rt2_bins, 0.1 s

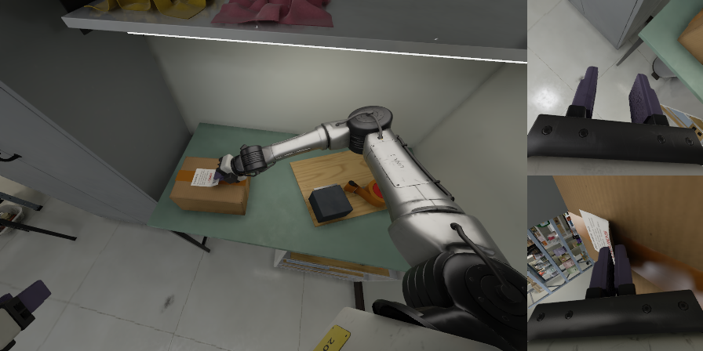R 584 -126 148, 53 56 -64, -44 -46 -77, 5. L 483 337 283, 66 -14 -74, -21 -98 0, 40. Base. Camera 214 -42 696, 41 -33 -85, -62 -78 0

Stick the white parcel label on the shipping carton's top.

0 128 128 128 128 128 128 211 128 128 128 128 128 128 146 128 128 128
